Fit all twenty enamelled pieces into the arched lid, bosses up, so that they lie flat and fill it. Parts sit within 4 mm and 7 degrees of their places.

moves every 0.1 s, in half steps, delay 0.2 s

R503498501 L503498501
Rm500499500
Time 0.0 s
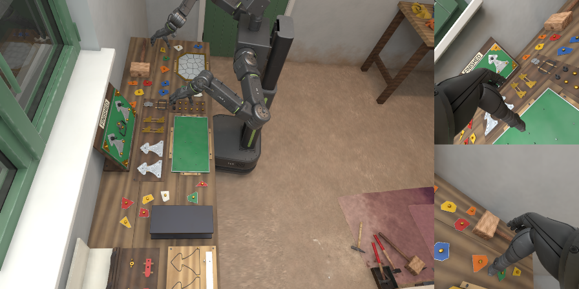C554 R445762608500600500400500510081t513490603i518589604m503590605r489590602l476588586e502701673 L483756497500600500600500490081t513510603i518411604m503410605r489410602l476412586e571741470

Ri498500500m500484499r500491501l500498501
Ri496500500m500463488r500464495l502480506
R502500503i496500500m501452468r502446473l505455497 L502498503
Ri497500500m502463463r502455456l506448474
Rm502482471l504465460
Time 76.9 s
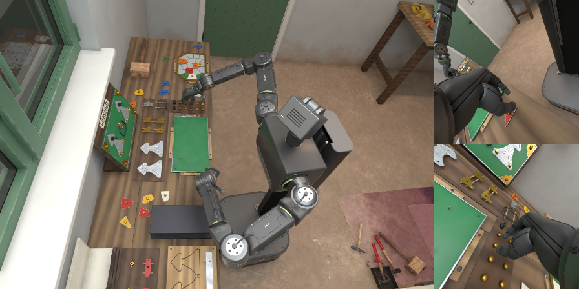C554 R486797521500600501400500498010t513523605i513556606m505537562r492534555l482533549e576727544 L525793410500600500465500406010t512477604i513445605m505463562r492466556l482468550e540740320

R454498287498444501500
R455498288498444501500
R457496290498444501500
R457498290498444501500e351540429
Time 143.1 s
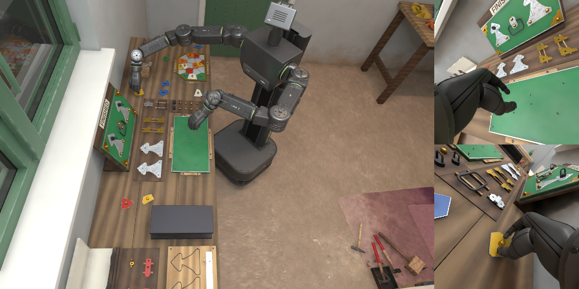C554 R416807560500600500500500400010t512523605i513555605m505537563r491534555l482532550e478745615 L500777476500600500584500554010t513476605i513444605m505464562r492466556l482467550e591730460

Rt500507499i500496500
Rt500506500
Rt500504500i500496500
Rt500503500i500496500
Rt500504500i500496500
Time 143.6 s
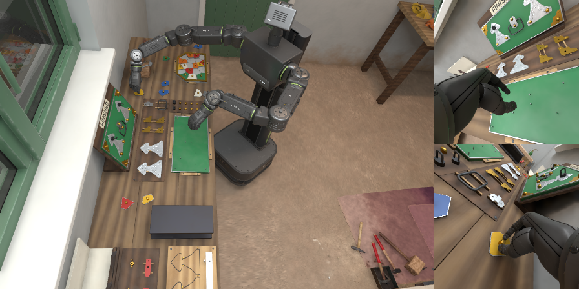C554 R416807560500600500500500400003t512529605i513552605m505537563r491534555l482532550e478745615 L500777476500600500584500554010t513476605i513444605m505464562r492466556l482467550e591730460

Rt500502499i500499499
Rt501506498i501495498m500500498r500500499l500501499
R504496500t501507497i501493497m500500497r500500497l501500498
R504480500
R508462505m500500497l501500498
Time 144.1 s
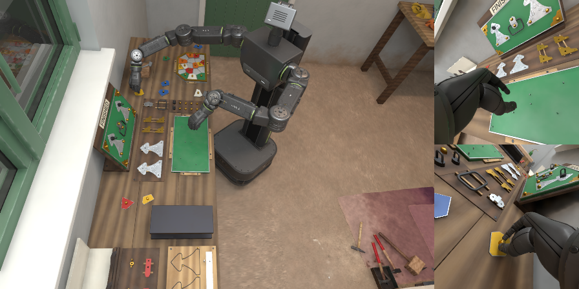C554 R416807560500600500500500400001t513530604i513550605m505537562r491534555l482533550e478745615 L500777476500600500584500554010t513476605i513444605m505464562r492466556l482467550e591730460

R520442521500502500500m500500497r500500498l501500498
R538436543500504500500r500500498
R569450575500508500500m500500497r500500498l500500498
R594468604500510500500
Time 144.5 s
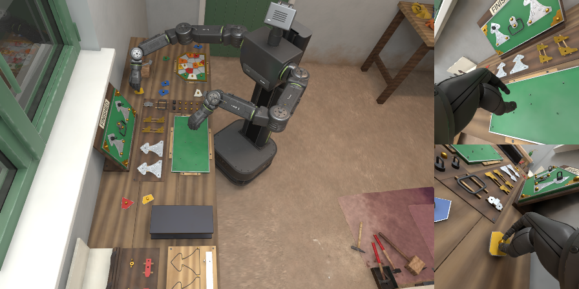C554 R418801562500600500499500400001t513530604i513550605m506537558r492534552l483533547e479741622 L500777476500600500584500554010t513476605i513444605m505464562r492466556l482467550e591730460

R615486627499512498500m500500498r500500498l500500498
R626494638499514498500
R631496643499514498500
R634498643499514498500e621456642
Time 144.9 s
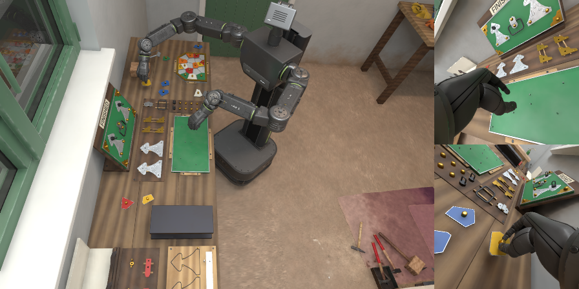C554 R433797580499600500493500400001t513530604i513550605m506537556r492534550l482533545e489736648 L500776477500600500584500554010t513476605i513444605m505464562r492466556l482467550e591730460

R635498645501514497500m500500499r500501499l500501500e632456625
R633498646501514497500e641458609
R633498646501514497500e650458593
R633500646499514498500e661464580
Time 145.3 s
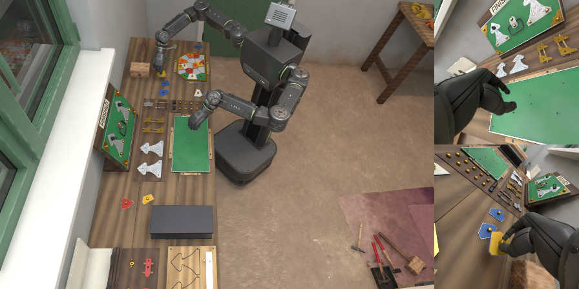C554 R450797599499600500486500401001t513530604i513550605m506537555r492534549l482533544e509729669 L500777476500600500584500554010t513476605i513444605m505464562r492466556l482467550e591730460

R632500644499514498500
R630498644499512498500
R621500633501512497500
R608504617501510497500
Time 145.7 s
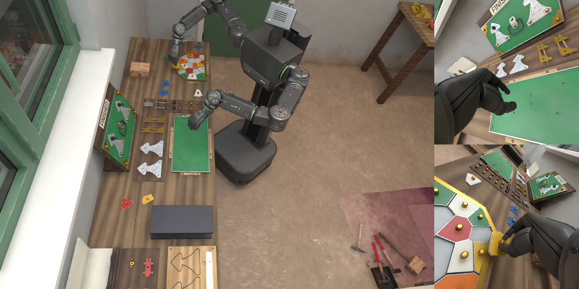C554 R473797624499600500477499403001t513530604i513550605m506537555r492535549l482534544e535723680 L500776477500600500584500554010t513476605i513444605m505464562r492466556l482467550e591729460

R581512587501508497500
R553520557
R529526532
R514524515
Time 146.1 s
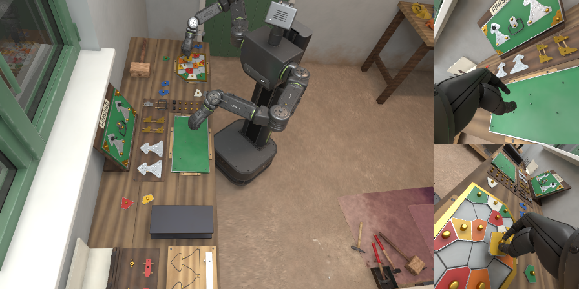C554 R487798639499600500473500404001t513530604i513550605m506537555r492535549l482534544e554722683 L500776476500600500584500554010t513476605i513444605m505464562r492466556l482467550e590730460

R509516506
R505508501
hold
hold
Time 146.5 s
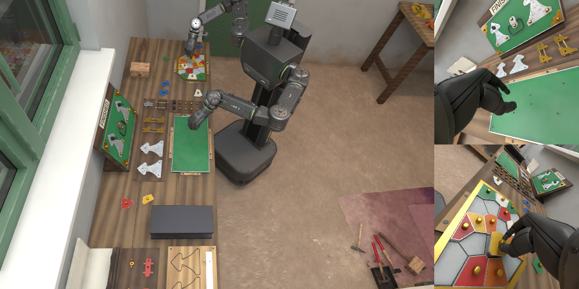C554 R488801641500600500473500404001t513530604i513550605m506537555r492535549l482534544e555724683 L500777477500600500584500554010t513476605i513444605m505464562r492466556l482467550e590730460

hold
R501500502498492501500
R502502503497486502500
R502502503497486502500
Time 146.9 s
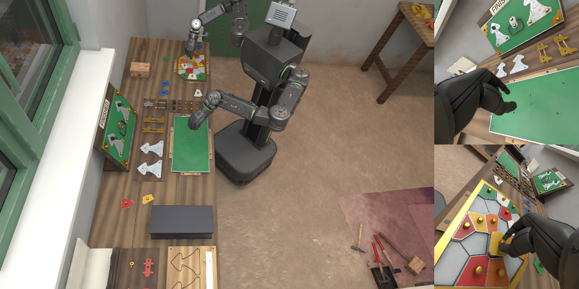C554 R488802641500600500474500403001t513530604i513550605m506537555r492535549l482534544e555724683 L500777476500600500584500554010t513476605i513444605m505464562r492466556l482467550e590730460

R501504502497490502500
R503506501
R502508499
R503506501500500500500
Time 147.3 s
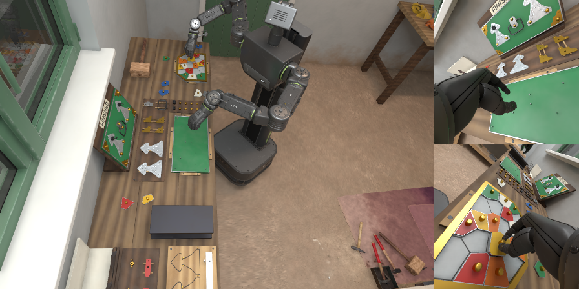C554 R488803641499600498479498402001t513530604i513550605m506537555r492535549l482534544e554726683 L500777477500600500584500554010t513476605i513444605m505464562r492466556l482467550e590730460

R503506501500502500500
hold
hold
hold
